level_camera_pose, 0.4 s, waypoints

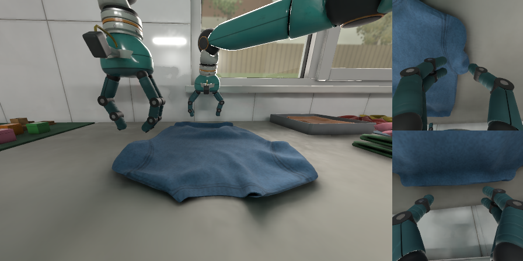R 36 66 533, -2 93 36, -100 -3 3, 88, tips 0 -53 146, 12 52 147, -12 52 147. L -124 53 259, -1 100 2, -100 -1 7, 38, tips 0 28 146, 12 -27 146, -12 -27 147. Base. Head 0 15. Camera 908, 0 26 97, 100 0 0
R509516383498593536400497503088t500500500i500500500m500500500 L469513315499600502400499507038t500500500i500500500m500500500 B500500500 E500500

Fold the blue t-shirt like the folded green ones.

R508517384498593537401494509090i500501500m500501500 L469514312499600500400499500038 E501500
